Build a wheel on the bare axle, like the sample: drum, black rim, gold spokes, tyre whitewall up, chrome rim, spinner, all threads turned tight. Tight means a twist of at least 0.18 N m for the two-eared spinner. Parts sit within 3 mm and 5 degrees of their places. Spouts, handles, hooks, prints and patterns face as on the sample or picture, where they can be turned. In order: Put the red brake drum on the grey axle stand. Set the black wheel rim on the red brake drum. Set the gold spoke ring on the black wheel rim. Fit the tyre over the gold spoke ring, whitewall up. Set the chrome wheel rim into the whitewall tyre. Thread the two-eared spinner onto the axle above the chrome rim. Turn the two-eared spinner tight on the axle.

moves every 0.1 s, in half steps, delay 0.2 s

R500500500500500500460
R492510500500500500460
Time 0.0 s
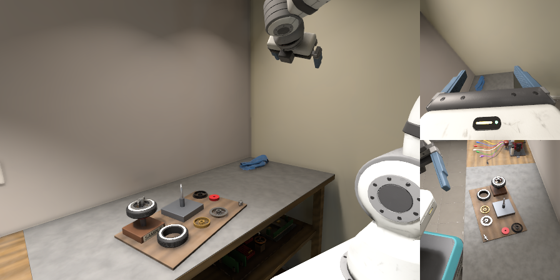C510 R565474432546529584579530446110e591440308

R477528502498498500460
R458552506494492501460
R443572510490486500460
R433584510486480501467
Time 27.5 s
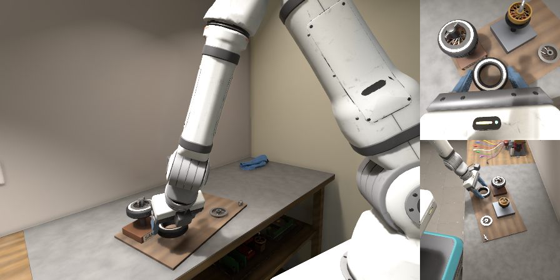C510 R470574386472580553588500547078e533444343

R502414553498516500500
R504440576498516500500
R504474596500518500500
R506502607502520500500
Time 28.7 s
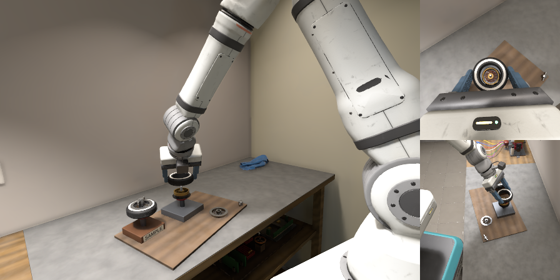C510 R472560423486580558597500523078e535445355

hold
R500504500
R500510500
R500516500
R500520498
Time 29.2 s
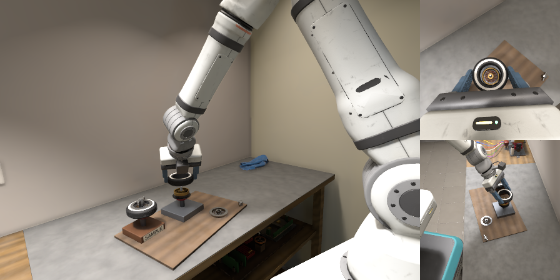C510 R472561422486580558597500523078e535445356

R500524498
R500528500
R500528500
R500524500
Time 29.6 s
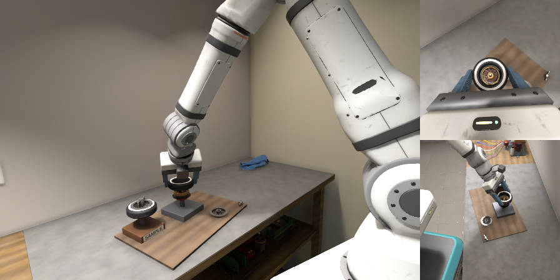C510 R472565422486580558597500523078e531447357

R500520500
R500516500
R500512500
R500510500
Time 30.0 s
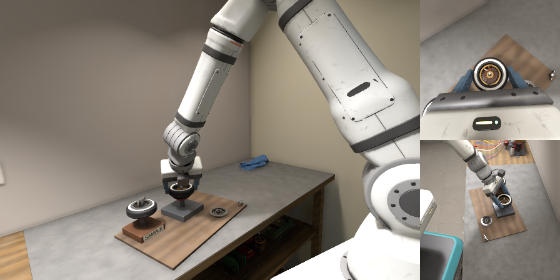C510 R472570422486580558597500523078e529449359

R500510500
R500514500
R500518500
R500520500
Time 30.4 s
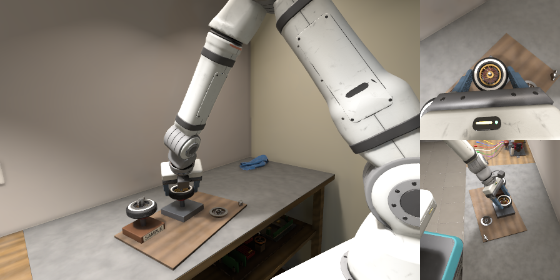C510 R472571422486580559597500523078e528449359

hold
hold
R500510500
R500502500
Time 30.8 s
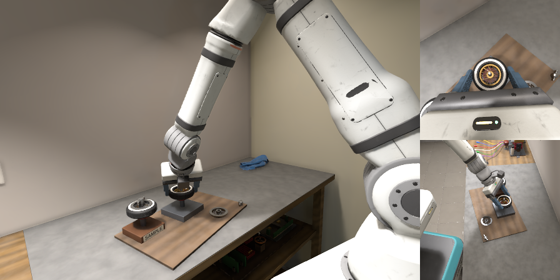C510 R472571422486579559597500523078e528449359

R500500500
hold
hold
R500500500500500500516
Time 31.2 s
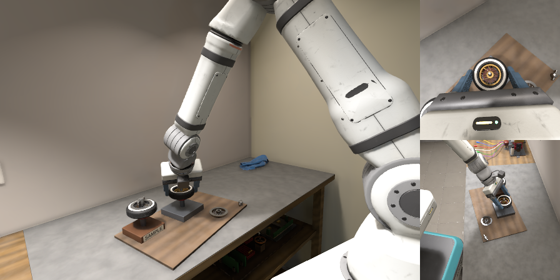C510 R472571422486580558597500523078e528449359

hold
hold
hold
R500496500
R502480498
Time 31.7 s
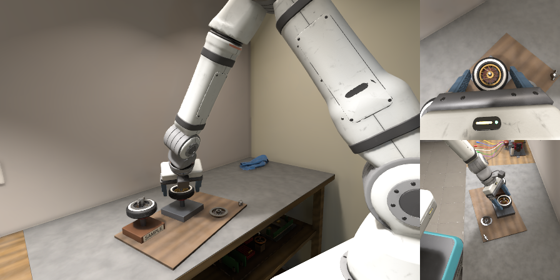C510 R472571422486580558597500523094e528449359

R506462499
R521448496
R542444492500502500500
R568454486
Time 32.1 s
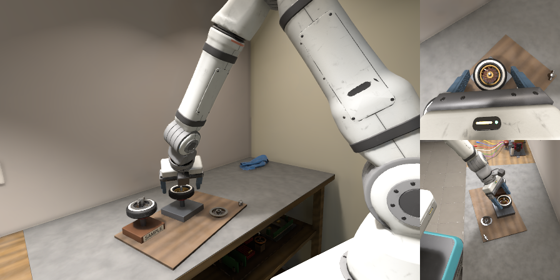C510 R473566422486580558597500523094e533446356

R586472484500504500500
R591500482
R586526484498502500500
R570554487498502500500
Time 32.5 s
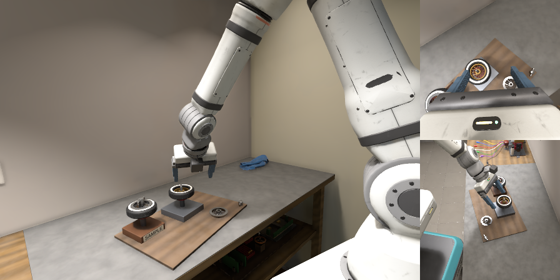C510 R490558419487580559598500521094e547440351

R550572491
R528580493500502498500
R513576496
R502560498500502500500
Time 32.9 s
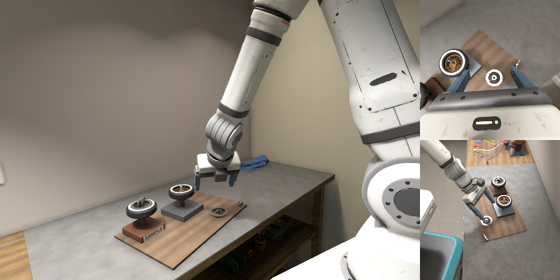C510 R500569417487581558598500521094e543442355

R500540500
R500520500
hold
hold
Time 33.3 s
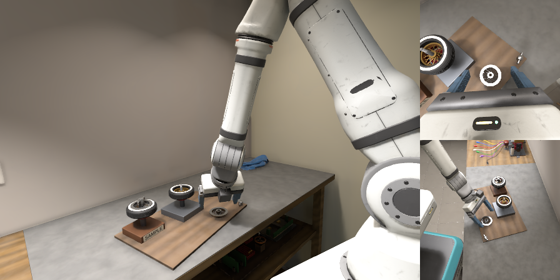C510 R501581416488581558598500519094e535447361

hold
hold
R500510502500500500477
R500520502
R500522502
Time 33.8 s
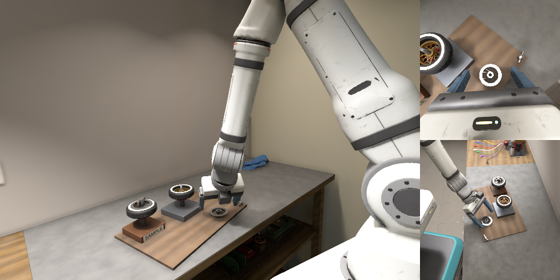C510 R501581416488581558598500519094e534447362

R500516500
R500508498
R500504500
hold
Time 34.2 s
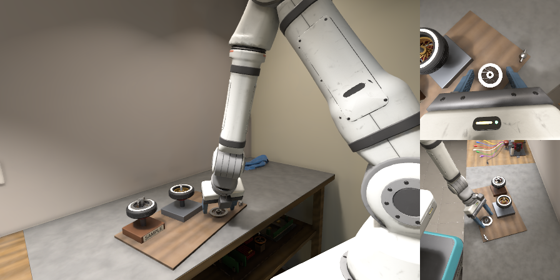C510 R501585417488581558598500519071e531449364

R500500500
R500500500500500500482
hold
R500500500
hold
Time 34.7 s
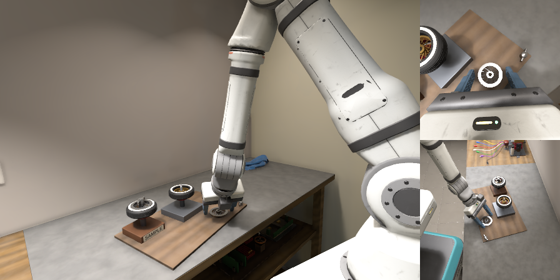C510 R501585417488581558598500519066e531449364

R500500500500500500496
hold
hold
R498480500
R496458499500498500500
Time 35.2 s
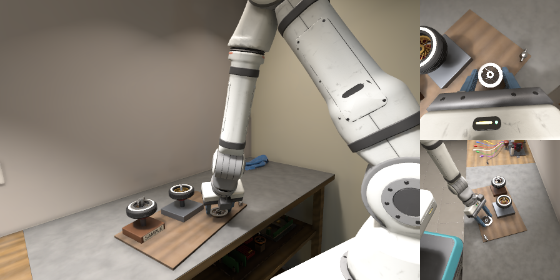C510 R501585417489581558598500519055e531449364

R490432500500494500500
R481418505500492500500
R464412507500490500500
R445418510500488500500
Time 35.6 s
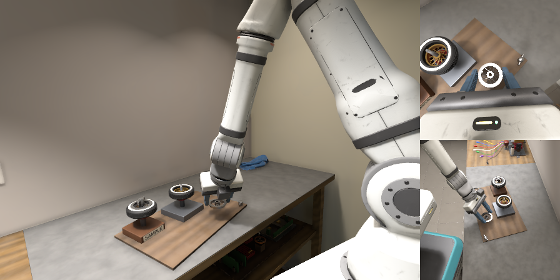C510 R498571417486580558597500523055e541443357

R426434515500486500500
R414452516498486500500
R414474516500488500500
R422492514500490500500
